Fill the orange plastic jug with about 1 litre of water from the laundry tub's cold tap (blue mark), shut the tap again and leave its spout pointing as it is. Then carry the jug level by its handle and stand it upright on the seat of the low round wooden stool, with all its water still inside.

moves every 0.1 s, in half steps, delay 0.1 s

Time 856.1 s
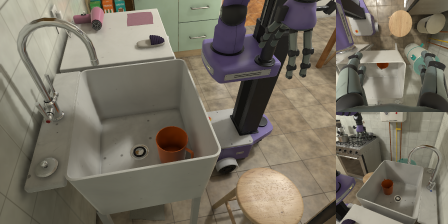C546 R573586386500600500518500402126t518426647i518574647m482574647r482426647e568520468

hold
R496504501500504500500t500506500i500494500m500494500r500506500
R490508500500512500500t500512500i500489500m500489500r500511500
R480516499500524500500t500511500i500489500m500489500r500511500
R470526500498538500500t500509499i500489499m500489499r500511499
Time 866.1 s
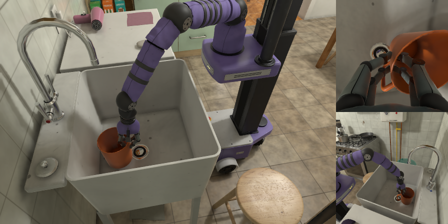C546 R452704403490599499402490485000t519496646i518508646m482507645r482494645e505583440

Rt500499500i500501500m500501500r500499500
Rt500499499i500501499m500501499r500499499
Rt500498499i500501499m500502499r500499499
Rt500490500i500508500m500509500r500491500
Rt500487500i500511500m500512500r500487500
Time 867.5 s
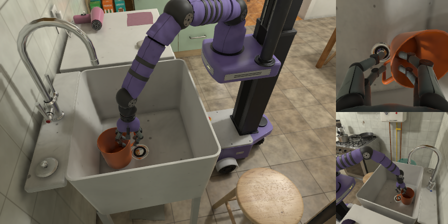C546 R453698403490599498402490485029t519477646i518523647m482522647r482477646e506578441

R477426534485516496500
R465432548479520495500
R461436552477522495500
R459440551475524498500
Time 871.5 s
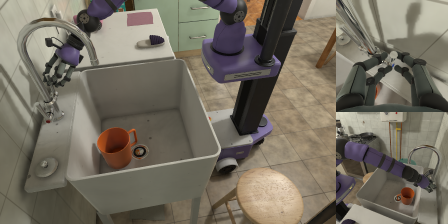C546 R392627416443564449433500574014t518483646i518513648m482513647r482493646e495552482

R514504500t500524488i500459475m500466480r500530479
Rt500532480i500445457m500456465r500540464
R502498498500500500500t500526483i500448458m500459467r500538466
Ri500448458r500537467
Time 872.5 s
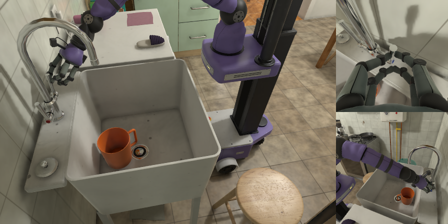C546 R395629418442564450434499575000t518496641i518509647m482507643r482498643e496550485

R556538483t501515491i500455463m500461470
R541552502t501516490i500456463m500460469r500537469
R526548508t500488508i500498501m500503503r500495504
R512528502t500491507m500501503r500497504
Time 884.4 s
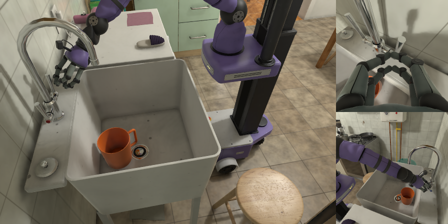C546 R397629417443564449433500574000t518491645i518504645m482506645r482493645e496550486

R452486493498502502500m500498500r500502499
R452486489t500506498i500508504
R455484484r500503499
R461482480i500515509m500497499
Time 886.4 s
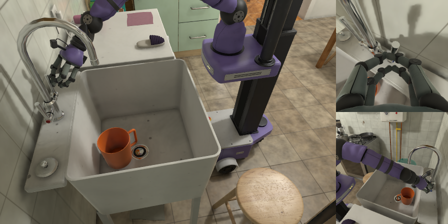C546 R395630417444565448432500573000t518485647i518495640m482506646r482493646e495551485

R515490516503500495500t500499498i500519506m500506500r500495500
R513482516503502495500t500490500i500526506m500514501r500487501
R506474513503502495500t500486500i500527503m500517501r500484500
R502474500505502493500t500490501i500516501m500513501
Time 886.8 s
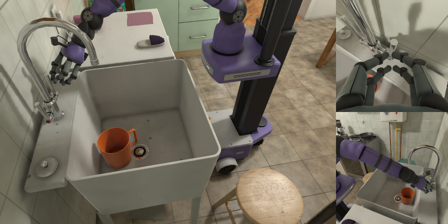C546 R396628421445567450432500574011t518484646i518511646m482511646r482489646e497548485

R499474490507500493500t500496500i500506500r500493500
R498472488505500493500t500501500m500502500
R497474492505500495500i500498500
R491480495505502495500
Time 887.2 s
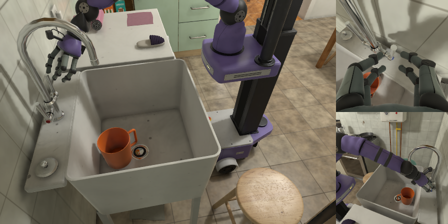C546 R396622419449572453432501574036t518474647i518526647m482523647r482477646e501547479

R485490496505502495500t500501500i500498500
R485504492
R484518490t500502500i500497500m500497500r500503500
R484524488t500504500i500495500m500496500r500504500
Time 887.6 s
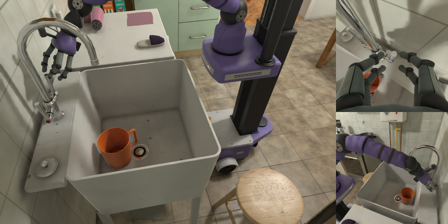C546 R394620418451575455433500574032t518476647i518524647m482523647r482476646e500550474

R486518490t500501500i500498500m500498500r500502500
R493508495t500510497i500485495m500485495r500514495
Rt500502500i500498500m500499500r500502500
Rt500507498i500490497m500490497r500510497
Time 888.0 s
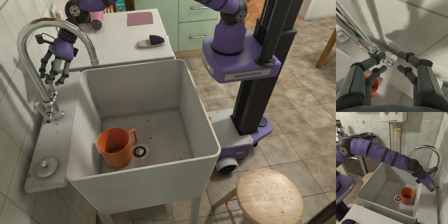C546 R391624416451575455433500574023t518480646i518519646m482518646r482481646e497555473

R502500500t500514495i500481492m500481492r500519492
R502500500t500502501i500498501m500498501r500501501
Rt500499503i500506503m500502504r500497504
Rt500492503m500503504r500496504
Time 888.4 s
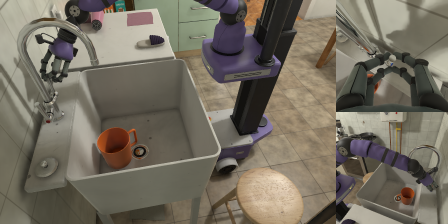C546 R391624416450575455433500574003t518490643i518510644m482506643r482493642e497555473

Rm500499502r500501502
Rt500497500m500495500r500504500
Rm500495500r500504500
Rm500495500r500505500
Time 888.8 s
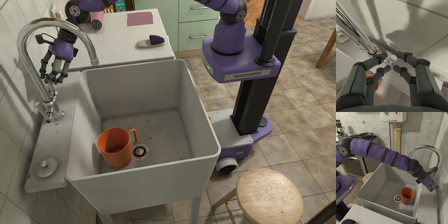C546 R391624416451575455433500574018t518483646i518516647m482509647r482490647e497554473

Rm500497500r500504500
Rt500515494i500479491m500480489r500519490
Rt500503500i500497500m500498499r500504499
Rt500503501i500497501
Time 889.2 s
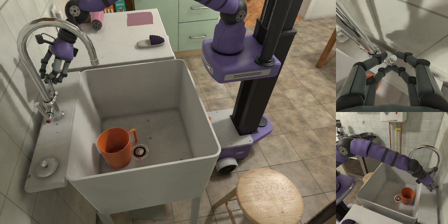C546 R391624416451575455433500574011t518486646i518513646m482505647r482493647e497554473

Rt500499501i500496499m500491496r500508497
R502498500t500516492i500475486m500471482r500528483
Rt500528483i500460471m500456466r500542467
R502498498t500528481i500457466m500454459r500546460
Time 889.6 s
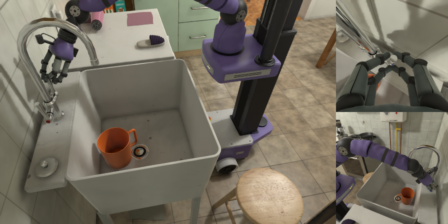C546 R391624416451575455433500574001t518492644i518510646m482505647r482494647e497555473

R504498501t500524483i500462470m500454460r500546461
Rt500524483
Rt500491504i500501503m500500501r500501500
hold
Ri500500502
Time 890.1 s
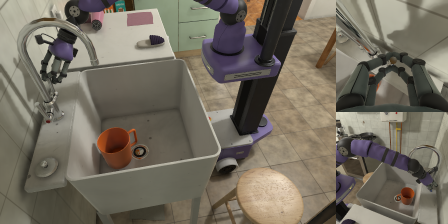C546 R391624415451575455433500574000t518493644i518506645m482505647r482494647e497555472

Rt500502500i500494498m500490495r500510496
Rt500518491i500475485m500471482r500529483
Rt500529482i500461469m500457465r500543466
Rt500529480i500458464m500454459r500546460
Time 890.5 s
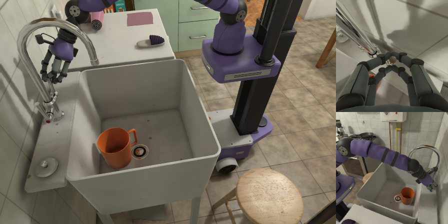C546 R391624416451575455433500574000t518494644i518504645m482505647r482495647e497554473

Rm500453459
R502498502
Rt500526482
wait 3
R510496502498500502500
R525498504497500505500
R544508508495500505500
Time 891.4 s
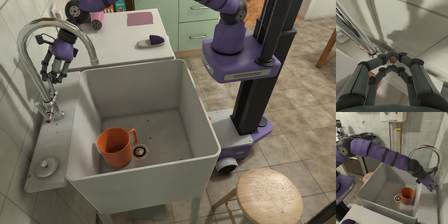C546 R391624415450574455433500574000t519495643i518504645m482504646r482495646e497554473

R558522510493500507500
R560542511493500509500
R554558510493500507500
R538564509493498505500m500455460
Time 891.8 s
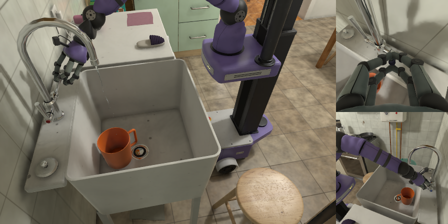C546 R402628417445569452433500575000t519495643i518504645m482504646r482495646e501545482

R521560507495498505500
R509538505
Ri500460466
R500508502500500500500
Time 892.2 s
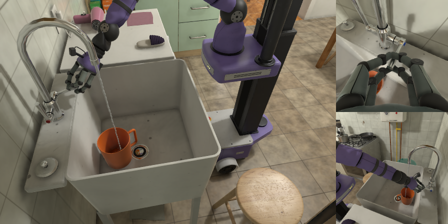C546 R407638418443564449433500574000t519495643i518503644m482504646r482495646e494550495

hold
hold
R500500500500500500500m500456460
Rt500525482i500461466m500457460r500544461
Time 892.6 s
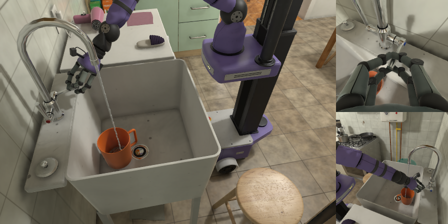C546 R407638418442563448433499574000t519495643i518504645m482504646r482495646e494550495

Rr500543461
Rt500524482i500462466m500458461
Rt500523481i500463466m500459461r500542461
Rt500519485i500468472m500463467r500537468
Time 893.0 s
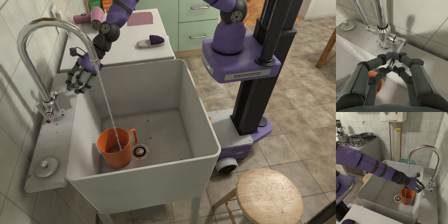C546 R407638418442563448433499574000t519495643i518503644m482504646r482495646e494550496

Rt500513490i500476481m500470476r500529477
Rt500507495i500485490m500479485r500521486
Rt500500499i500494497m500488493r500512493
R500500498t500494502i500504502m500498499r500502499
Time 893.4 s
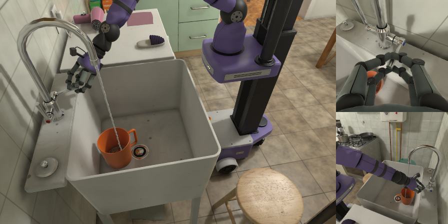C546 R407638418442563449433499574000t518493641i518503642m482505644r482495644e494550496

Rt500493503i500507503m500501500r500498500
Ri500507503
R500500498t500506498i500493496m500489493r500511493
R500500500t500522489i500474483m500472479r500528480
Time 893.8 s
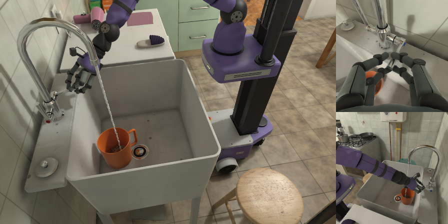C546 R407638418443563448433499574004t519486644i518506644m482507645r482493645e494550496

Rt500531480i500461467m500461464r500538465
Rt500525484i500468473m500465469r500535469
Rt500517489i500475482m500472479r500528479
Rt500511494i500483490m500479488r500521488
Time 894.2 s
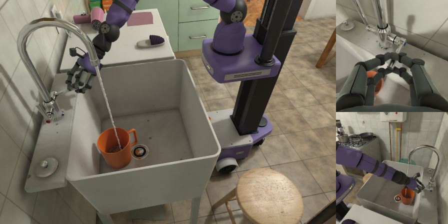C546 R407638418443564448433499574000t519492642i518501641m482504641r482495641e494550495

Rt500504497i500492496m500487494r500513494
Rt500498501i500501502m500496500r500504500
Rt500493502i500508504m500502502r500498502
Rt500494502i500508504
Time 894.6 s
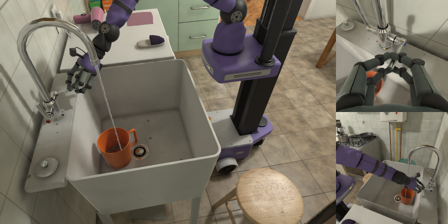C546 R407638418443564448433499574000t519490642i518502642m482505643r482494643e494550495

Rt500501500i500499500m500495498r500505498
Rt500518492i500478486m500476484r500523485
Rt500530483i500462470m500463469r500537469
Rt500527482i500465469m500463466r500537466
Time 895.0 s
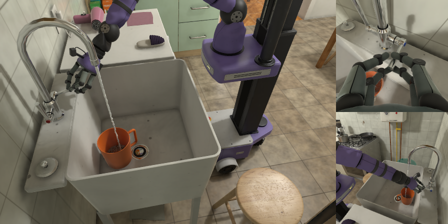C546 R407638418443564448433499574000t519490642i518502643m482505643r482494643e494550495

Rt500521487i500472478m500468475r500531475
R500498502t500514492i500479486m500475484r500524484
Rt500507496i500487492m500483491r500517491
R499500504t500500499i500496498m500492497r500509497
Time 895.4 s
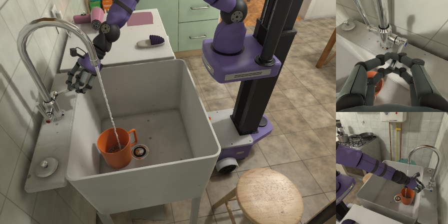C546 R408638417443563448433499574000t519492642i518502642m482504642r482495641e494550495

Rt500494502i500506503m500501502r500500502
R498500502t500493502i500508504m500502502r500498502
R500500500
Rt500509496i500489493m500485491r500515491
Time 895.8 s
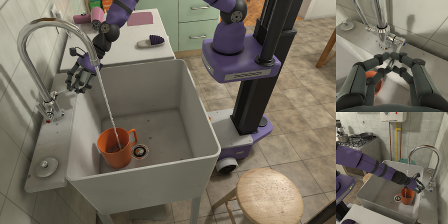C546 R407638418442563448433499574002t519487643i518505643m482507644r482493644e494550496

Rt500525487i500471479m500469476r500531476
Rt500531481i500462468m500462465r500538465
R503498495t500524485i500469475m500465470r500535471
Rt500517490i500476483m500472479r500528480
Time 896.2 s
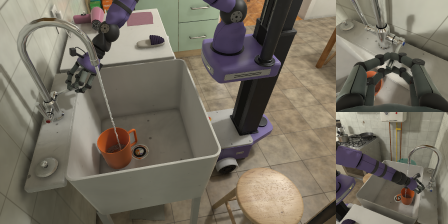C546 R407638418442564448433499574000t519492641i518501641m482504642r482495641e494550496

Rt500511494i500484490m500479487r500521488
Rt500504498i500492496m500487494r500513494
Rt500497501i500501501m500496499r500504500
Rt500492503i500508505m500502503r500498503
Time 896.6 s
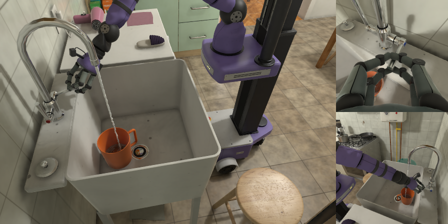C546 R407638418443564448433499574000t519492642i518502641m482505642r482495642e494550495

R500500500i500508504m500501502r500498502
R500500498t500501500i500499500m500495498r500505498
Rt500518491i500479486m500476483r500524484
Rt500531482i500464471m500463468r500537468
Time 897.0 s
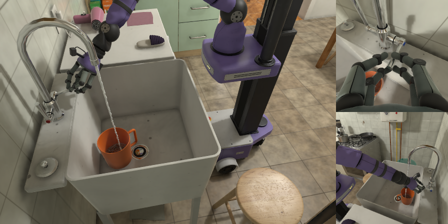C546 R407638418442563448433499574005t519485644i518506644m482507645r482493644e494550496

Rt500527482i500466471m500463466r500537466
Rt500521487i500472479m500468475r500531475
Rt500514492i500480487m500475484r500524484
Rt500507496i500488493m500483491r500517491
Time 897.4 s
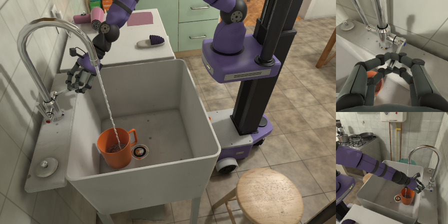C546 R407638418443564448433499574000t519492642i518501641m482504642r482495641e494550495

Rt500501499i500497499m500492497r500509497
Rt500494502i500507504m500501502r500500502
Rt500493502i500509504m500502502r500498502
Rr500499501
